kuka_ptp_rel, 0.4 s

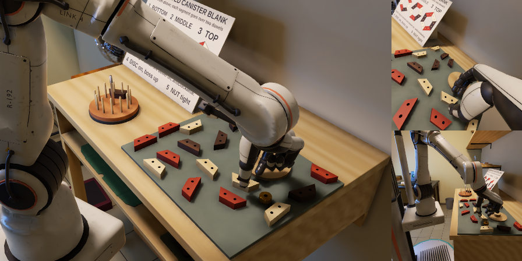R joints 62 3 121 29 64 -104, 389 -310 58, 0 17 -99, 100 0 0, 34, tips 21 39 176, 34 94 178, 9 94 178, -14 57 94, -30 55 84. Torso joints 428. Base. Camera -276 -559 661, 70 42 -57, 52 -85 2

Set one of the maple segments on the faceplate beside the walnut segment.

PTP_REL {A1 0.10, A2 1.74, A3 1.28, A4 2.36, A5 -2.41, A6 -2.06}
GRIP(26.6)
SET_thumb({thumb_x -0.1, thumb_y 4.2, thumb_z 0.0})
SET_index({index_x 0.0, index_y -4.7, index_z 0.0})
SET_middle({middle_x 0.0, middle_y -5.0, middle_z 0.0})
